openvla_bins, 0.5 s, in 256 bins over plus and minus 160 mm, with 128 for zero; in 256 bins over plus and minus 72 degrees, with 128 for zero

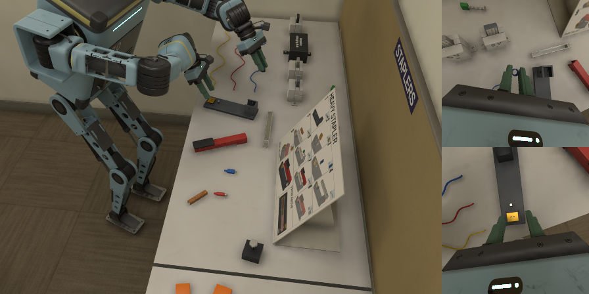R -46 -211 1621, 44 73 53, -30 67 -68, 43. L 158 -306 1608, 46 82 35, -61 57 -55, 14. Base. Camera 1087, 0 -70 -72

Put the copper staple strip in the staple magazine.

120 166 63 136 96 128 99 73 155 127 130 132 136 22 128 128 128
